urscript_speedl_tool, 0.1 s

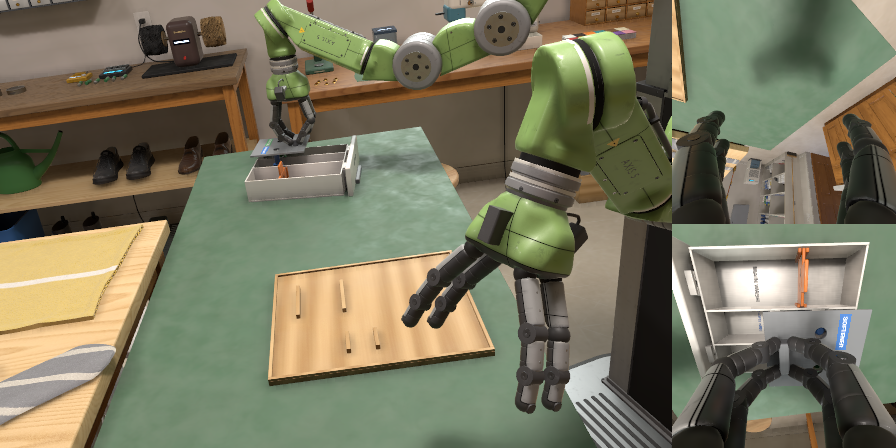R -149 454 1314, 0 100 -1, -100 0 10, 5, tips 18 -10 146, 18 11 146, -18 11 146, -18 -10 146. L 83 382 446, -42 87 -27, 54 0 -84, 126, tips 18 74 147, 18 -74 147, -18 -75 147, -18 74 147. Base. Camera 551, -6 46 88, 99 13 0

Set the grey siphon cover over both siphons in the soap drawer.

speedl(in_tool([0.002, 0.000, 0.020, 0.00, 0.00, 0.00]), a=5) # right
rq_move(255) # right
set_thumb([0.000, 0.000, 0.000]) # right
set_index([0.000, 0.000, 0.000]) # right
set_middle([0.000, 0.000, 0.000]) # right
set_ring([0.000, 0.000, 0.000]) # right
speedl(in_tool([0.000, 0.000, 0.000, 0.00, 0.00, 0.00]), a=5) # left
rq_move(0) # left
set_thumb([0.000, 0.000, 0.000]) # left
set_index([0.000, 0.000, 0.000]) # left
set_middle([0.000, 0.000, 0.000]) # left
set_ring([0.000, 0.000, 0.000]) # left
set_base([0.000, 0.000, 0.00])
